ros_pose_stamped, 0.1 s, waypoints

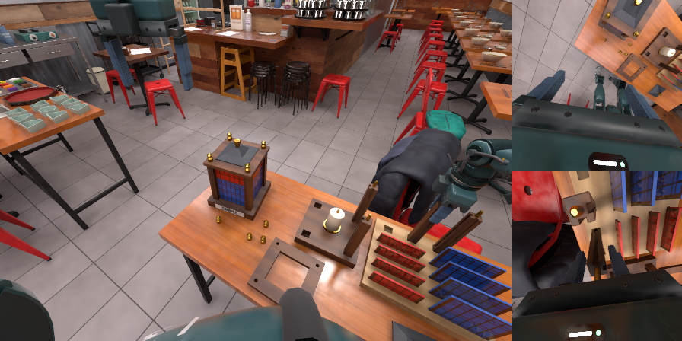R 558 -422 162, -1 0 -100, -93 38 0, 42. L 476 263 511, 0 0 -100, 0 -100 0, 110. Base. Camera 112 14 645, 74 13 -67, 17 -99 0
right_pose: {position: {x: 0.5575, y: -0.4223, z: 0.1620}, orientation: {x: 0.559, y: -0.829, z: -0.001, w: 0.002}}
right_gripper: {position: 0.0416}
left_pose: {position: {x: 0.4764, y: 0.2629, z: 0.5107}, orientation: {x: 1.000, y: 0.000, z: 0.000, w: 0.000}}
left_gripper: {position: 0.1100}
base: {forward: 0.0000, left: 0.0000, turn_left: 0.000}

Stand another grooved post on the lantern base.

right_pose: {position: {x: 0.5573, y: -0.4221, z: 0.1619}, orientation: {x: 0.560, y: -0.828, z: -0.001, w: -0.001}}
left_pose: {position: {x: 0.4764, y: 0.2631, z: 0.5093}, orientation: {x: 1.000, y: 0.000, z: 0.000, w: 0.000}}
base: {forward: -0.0002, left: -0.0001, turn_left: 0.000}
